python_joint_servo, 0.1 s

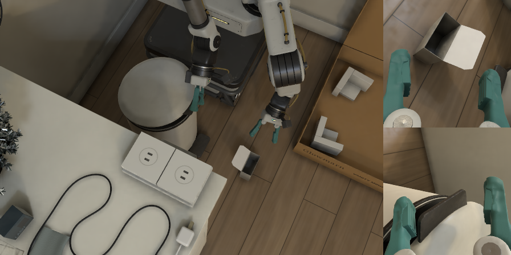R joints -39 43 15 120 50 -45 69, 405 136 409, 75 22 -62, 62 8 78, 72. L joints 33 93 -14 108 -35 -75 -157, 315 350 165, 76 0 -66, 27 -91 31, 72. Torso joints 186. Camera 849 380 1546, -30 -18 -93, -46 89 -2
right.servo_j([-0.679, 0.747, 0.269, 2.097, 0.874, -0.788, 1.203])
right.gripper.move(0.072)
left.servo_j([0.583, 1.626, -0.242, 1.894, -0.606, -1.304, -2.734])
left.gripper.move(0.072)
torso.move(0.186)

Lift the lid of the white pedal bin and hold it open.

right.servo_j([-0.644, 0.605, 0.297, 2.142, 1.053, -0.714, 1.172])
